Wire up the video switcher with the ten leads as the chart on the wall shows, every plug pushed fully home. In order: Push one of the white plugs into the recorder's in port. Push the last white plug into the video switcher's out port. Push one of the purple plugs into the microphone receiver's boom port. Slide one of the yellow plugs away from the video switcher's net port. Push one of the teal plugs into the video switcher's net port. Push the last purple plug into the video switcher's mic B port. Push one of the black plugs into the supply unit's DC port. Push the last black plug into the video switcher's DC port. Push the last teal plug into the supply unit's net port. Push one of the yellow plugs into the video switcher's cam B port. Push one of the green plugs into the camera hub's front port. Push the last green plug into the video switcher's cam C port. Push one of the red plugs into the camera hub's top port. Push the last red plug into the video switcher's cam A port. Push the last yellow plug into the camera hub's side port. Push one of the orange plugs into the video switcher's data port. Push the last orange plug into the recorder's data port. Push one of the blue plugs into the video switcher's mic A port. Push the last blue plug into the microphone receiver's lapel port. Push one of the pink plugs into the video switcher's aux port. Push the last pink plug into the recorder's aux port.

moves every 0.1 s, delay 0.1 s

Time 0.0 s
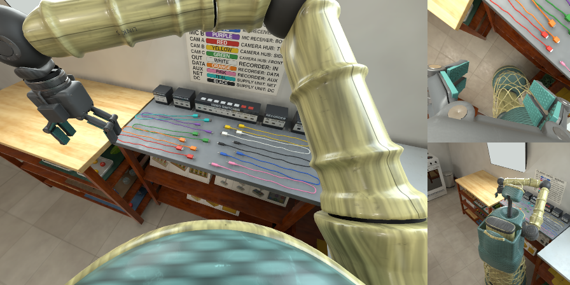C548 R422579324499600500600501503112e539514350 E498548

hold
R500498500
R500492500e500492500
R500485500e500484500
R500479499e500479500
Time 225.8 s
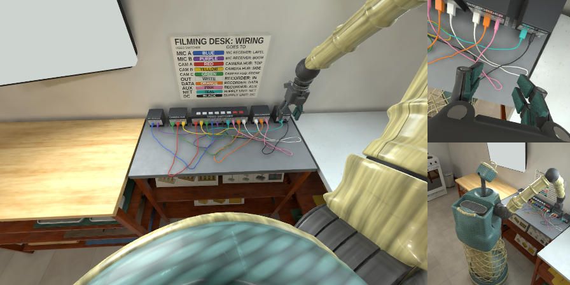C549 R593632409500600500600500505070e602482332 E476549

hold
hold
hold
hold
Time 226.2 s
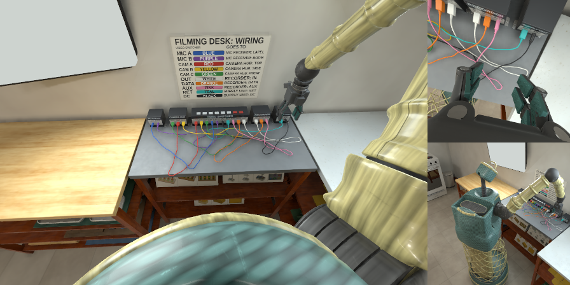C549 R592632409500600500600500505070e602482332 E476549

hold
hold
hold
hold
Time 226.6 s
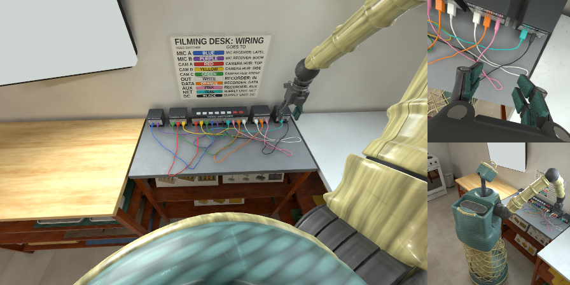C549 R592632409500600500600500505070e602482332 E476549

hold
hold
hold
hold
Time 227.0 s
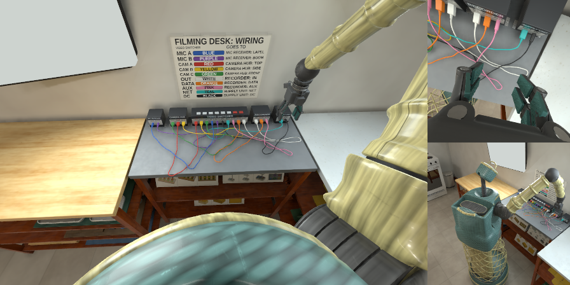C549 R592632409500600500600500505070e602482332 E476549

done
